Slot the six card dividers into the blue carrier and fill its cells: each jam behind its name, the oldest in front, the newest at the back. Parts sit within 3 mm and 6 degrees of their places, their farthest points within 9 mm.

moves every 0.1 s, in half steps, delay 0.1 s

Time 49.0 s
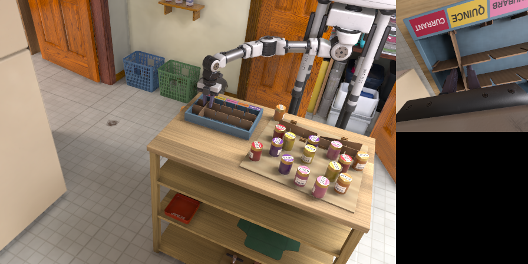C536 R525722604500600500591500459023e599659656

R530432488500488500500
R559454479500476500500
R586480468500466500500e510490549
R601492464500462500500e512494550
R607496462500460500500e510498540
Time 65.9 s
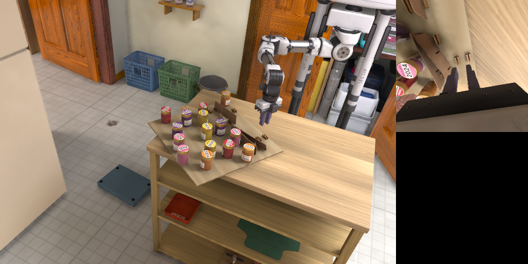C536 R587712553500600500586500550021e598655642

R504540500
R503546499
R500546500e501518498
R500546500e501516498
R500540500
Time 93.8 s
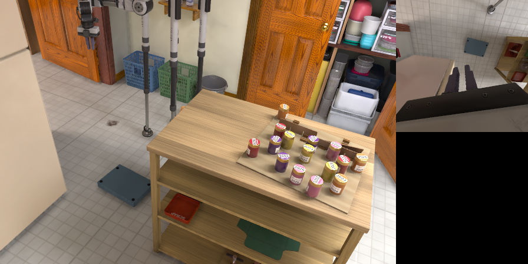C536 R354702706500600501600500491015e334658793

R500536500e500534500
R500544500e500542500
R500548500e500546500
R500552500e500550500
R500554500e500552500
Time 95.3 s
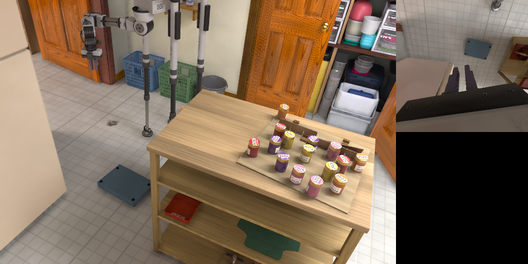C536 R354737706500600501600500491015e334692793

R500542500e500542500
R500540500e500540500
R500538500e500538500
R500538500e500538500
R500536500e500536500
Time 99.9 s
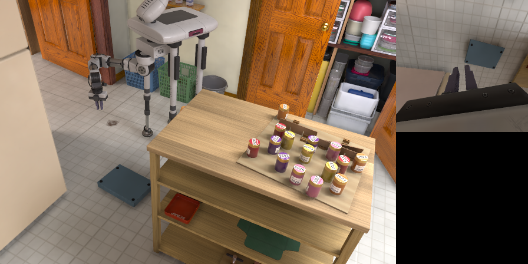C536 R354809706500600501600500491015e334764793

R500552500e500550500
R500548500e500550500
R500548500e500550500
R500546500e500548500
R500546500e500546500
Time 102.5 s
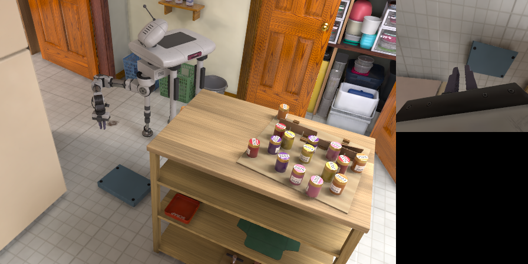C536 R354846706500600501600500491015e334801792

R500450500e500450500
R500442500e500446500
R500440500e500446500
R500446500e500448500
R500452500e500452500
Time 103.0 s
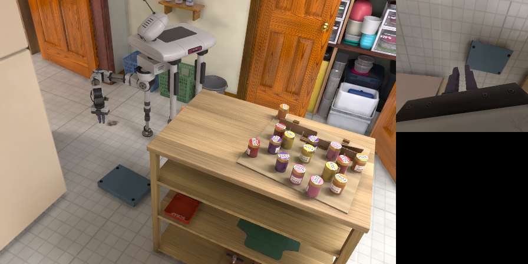C536 R354832706500600501600500491015e334788792

R500456500e500454500
R500458500e500458500
R500466500e501462503
R500478500e501472503
hold
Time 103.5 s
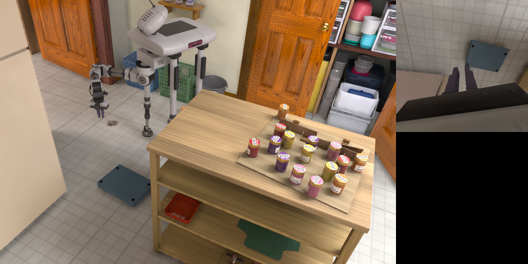C536 R354823706500600500600500491015e334778792

Re500498500
hold
hold
hold
hold
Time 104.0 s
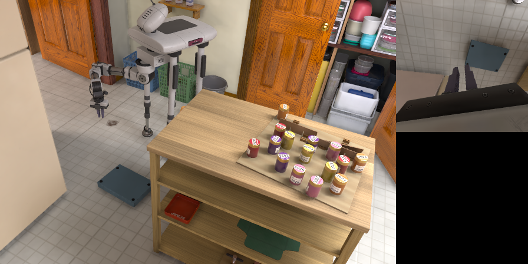C536 R354823706500600500600500491015e334778792

B502504493
B507511482
B513519467
B518526454
B522531443
B525536435
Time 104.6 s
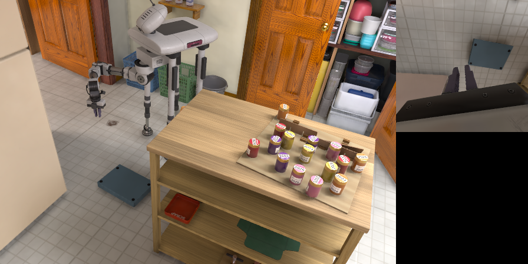C536 R345823708500600500598500481015e334778797

B528539429
B529541426
B530541425
B528539428
B526536434
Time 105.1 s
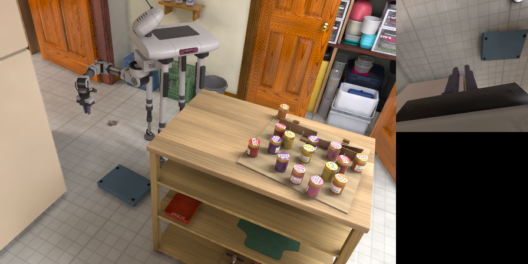C536 R325823717500600501590500457015e336778806

B522531443
B518526453
B513519466
B508511480
hold
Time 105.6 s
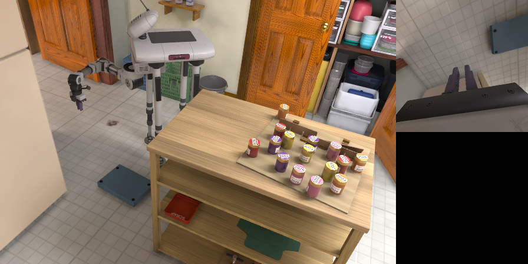C536 R313823726500600501582500443015e338778811

hold
hold
hold
hold
R502514492497500496540
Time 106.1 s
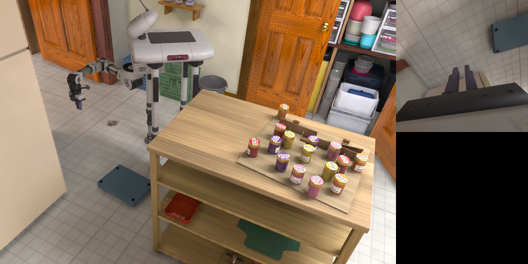C536 R312823726500600501582500442015e338778811

R507530481494500490540
R513556464487498481540
R517576450483498474540
R519592441480498468540
R520596439480498468540e495582469
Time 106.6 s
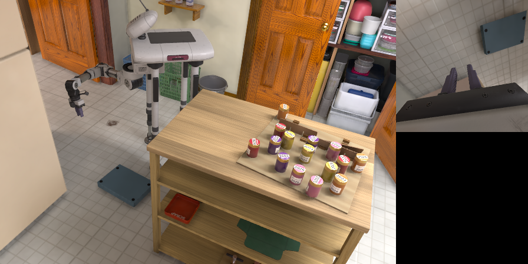C536 R315837717517598490581480444040e336791806

R520596439478498467540e498580466
R518594438478498467540
R518594438478498467540
R518592438478498467526
R520592439478500467500
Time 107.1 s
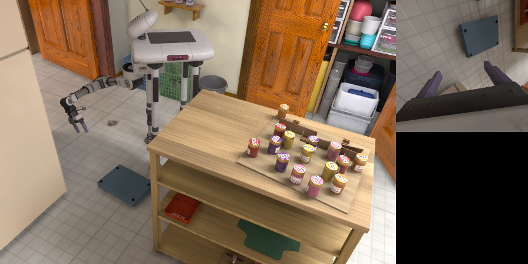C536 R320861701545585473571448453110e337812796

R520592439477500469500e512574446
R518592438477500469500e510568441
R517590442479498470500
R514582447481498471500
R513570453483500476500
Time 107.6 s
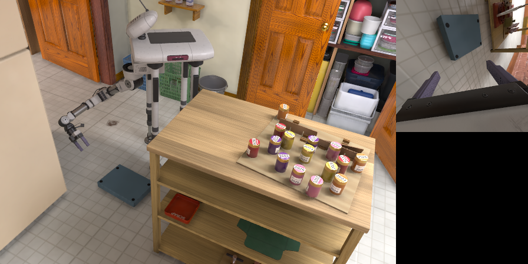C536 R325884686566563460553423466110e340830780

R510558460485500480500
R508546469489500486500
R505530480492500489500
R503518488
R501508494
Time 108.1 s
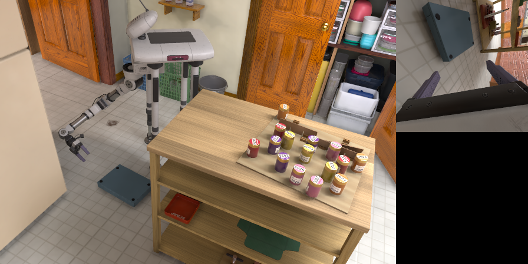C536 R327894680573551455543414473110e341836769

R499504497500500500500
hold
hold
hold
Re487482505
Re467458509
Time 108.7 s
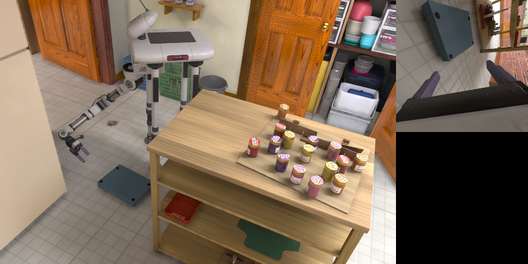C536 R327895679574550455543414473110e341836769

R500498500500500500500e453440511
R500500500e449436505
Re453434497
Re454434489
R500500500e457434484
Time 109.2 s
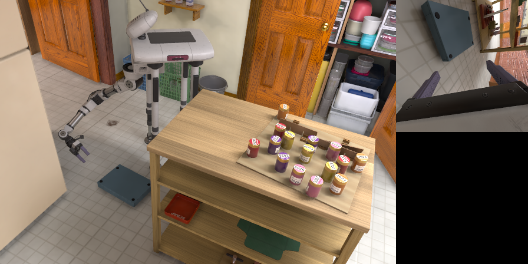C536 R327894679574550455543414473110e329820769

Re460436477
Re465436472
Re468438465
Re471442459
Re479454466
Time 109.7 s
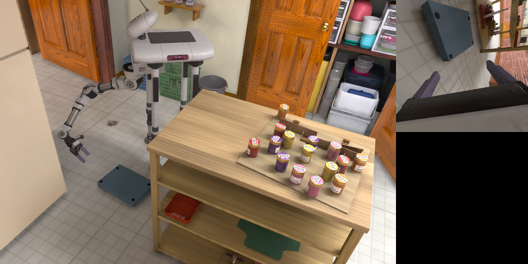C536 R327895679574550455543414473110e320804762

hold
hold
R500500500
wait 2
R512510503499500497500
R527526504496500494500e518542518
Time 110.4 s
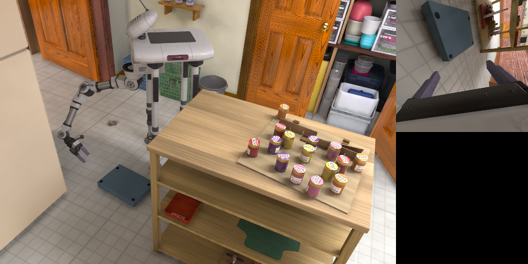C536 R327895679574550455543414473110e319802759

R549548508494500490500e534578527
R568566510491500487500e553606532
R581576512490500484500e568618525
R583578513489500481500e579620515
R576574512490500484500e583608506
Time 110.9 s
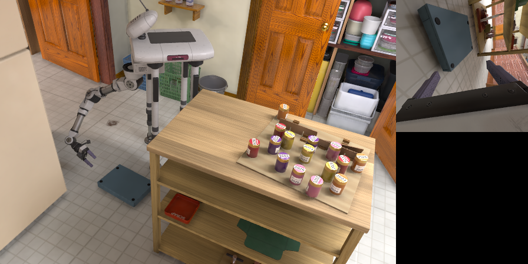C536 R342909682578539452533408479110e333827766

R568566510491500487500e573588495
R556554509494500488500e547554485
R545544508495500491500e524528478
R529530505496500494500e510512478
R519518502e502504486
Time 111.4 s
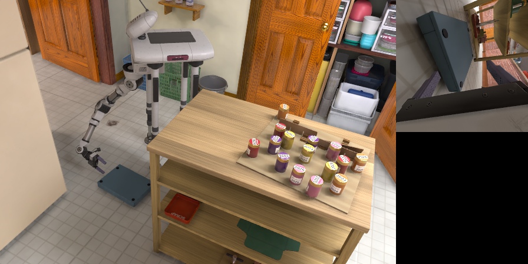C536 R356923684582527449523404486110e344840762

R508508502
hold
hold
hold
hold
Re490490493
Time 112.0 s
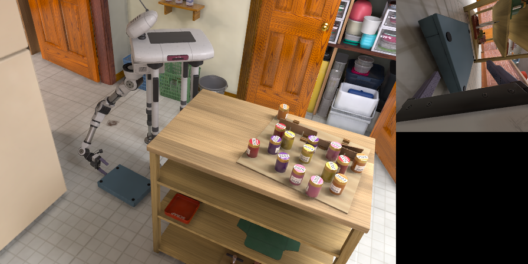C536 R358925684582526449522403486110e344840762

Re482484487
R501504498
R511516492
R517522488
R519522487
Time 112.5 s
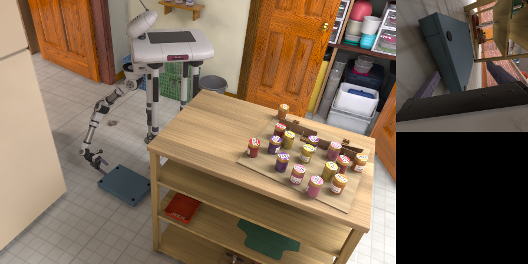C536 R359926683582526449522403486110e343840758

R513518491e506508478
R508514493e499502479
R504510495e496500485
R504506497e499500493
R504504497
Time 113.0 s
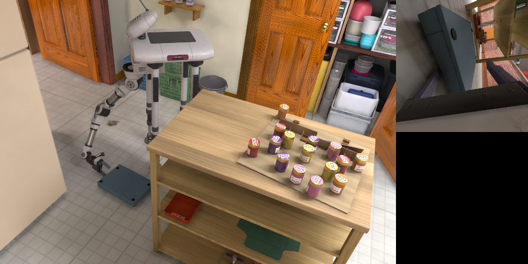C536 R361930682582526449522403486110e343841754

hold
hold
R507502494
R512500493
R516500490
R519500489
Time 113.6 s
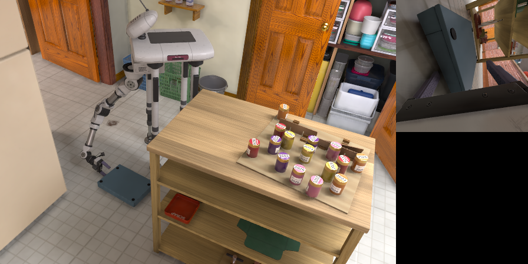C536 R362930681582527449523404486110e343841754

R516500490
R516500490
R514500493
R515500492
hold
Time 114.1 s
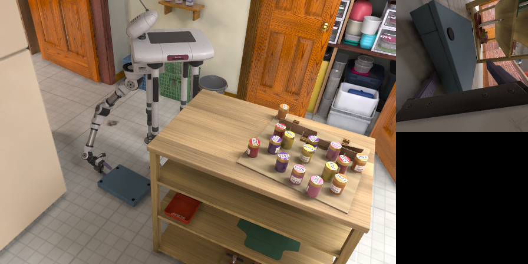C536 R364930679582528449524404485110e343841755

hold
hold
R511496496
R509490500496500494490
R507486499e506506510
R503482499497500496475e506504516
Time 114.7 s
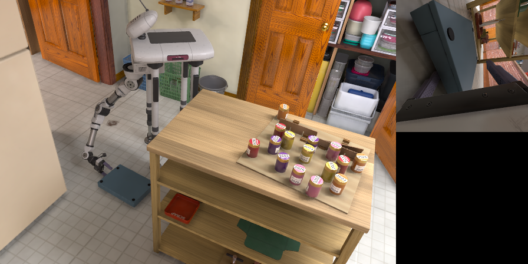C536 R365929679582527450523404485110e343841756

R501478498e504500520
R501472498499500497460e500496522
R504470497e499496526
R506468496499500497472e500494529
R509464495e503496530
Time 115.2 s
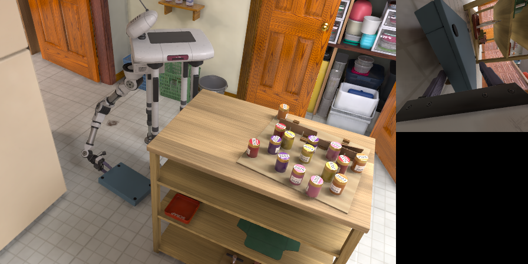C536 R365924679582527449523404486064e343840763

R509462495498500499494e507498532
R509466495e504498529
R507472494499500497460
R504484495499500497460
R502492496499500497490
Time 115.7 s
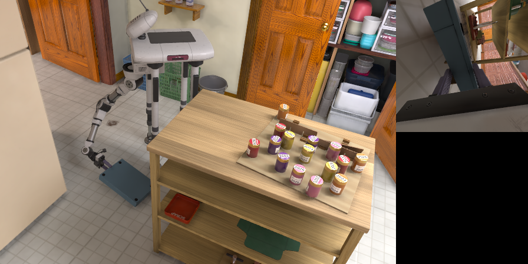C536 R367917679582528450524404485049e343838768

R500496500498500495490
R500498500498500495490
hold
hold
hold
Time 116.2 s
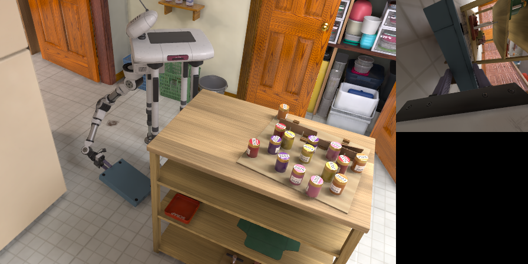C536 R367917678582528450524404485049e343838768

hold
R503490499499502497500
R505484498500502500500e506500516
R507472494501500503500e507498528
R511464492504500506500
R514448489506500512500
R521438488507500514500
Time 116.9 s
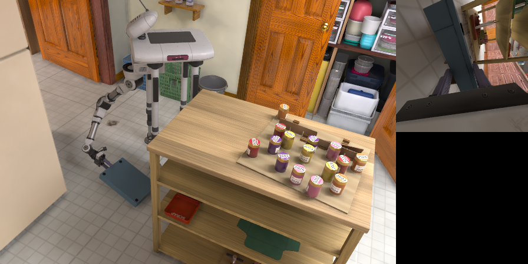C536 R369912677580535451529406481049e341834774

R528428482509500518500
R537420478512500521500e442420501
R542414473514498527500e423392475
R539412474515498529500e416368444
R532412480516498532500
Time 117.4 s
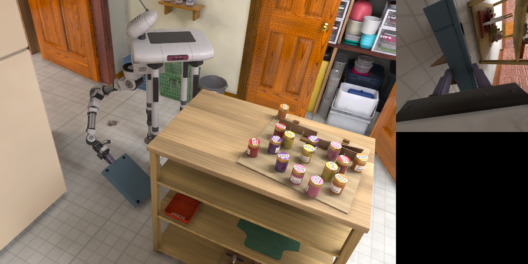C536 R377894672569558457548418468049e324809771

R523416484518496533500
R519420487518496533500
R518426486518496533500e491314352
R522432486518496533500e513352380
R522442486518496528500e519416427
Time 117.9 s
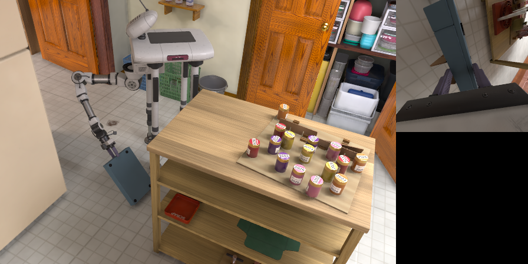C536 R383875668548582470570443456049e316762736

R521452488517498526500e512462461
R520458490513500524500e513474464
R520462490512500521500e513484464
R519468489511500519500e512494466
R517476488510500516500e514494462
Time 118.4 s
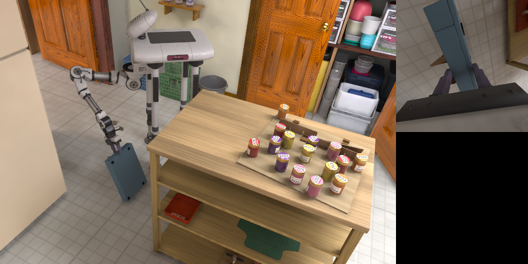C536 R387865665524596485581471449049e321755722

R516480490508500515500
R513484491507500512500
R512486493507500512500
R512488493506500510500
R512490494506498507500
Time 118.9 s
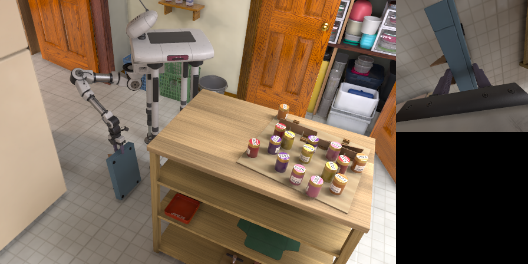C536 R391862663508599494584489447049e327752709

R509492495505500504500e514506476
R509492495505500504500e509514482
R506494496505500504500e503520488
R505494498504500502500e503522495
R503492499502500501500e501514498
